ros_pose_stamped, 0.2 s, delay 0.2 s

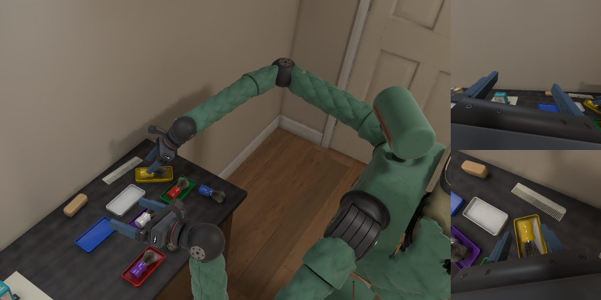R 839 263 67, 45 41 -80, 67 -74 0, 60. L 531 672 402, 99 15 -7, 12 -95 -30, 110. Camera -28 1191 1306, 37 -64 -67, -83 -56 7
right_pose: {position: {x: 0.8390, y: 0.2630, z: 0.0670}, orientation: {x: -0.883, y: -0.343, z: -0.298, w: 0.115}}
right_gripper: {position: 0.0596}
left_pose: {position: {x: 0.5306, y: 0.6723, z: 0.4021}, orientation: {x: -0.730, y: 0.056, z: -0.664, w: 0.152}}
left_gripper: {position: 0.1100}

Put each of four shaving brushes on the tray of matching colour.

right_pose: {position: {x: 0.7945, y: 0.2919, z: 0.1200}, orientation: {x: -0.836, y: -0.425, z: -0.310, w: 0.157}}
right_gripper: {position: 0.0656}
left_pose: {position: {x: 0.5298, y: 0.6722, z: 0.4026}, orientation: {x: -0.730, y: 0.056, z: -0.664, w: 0.153}}
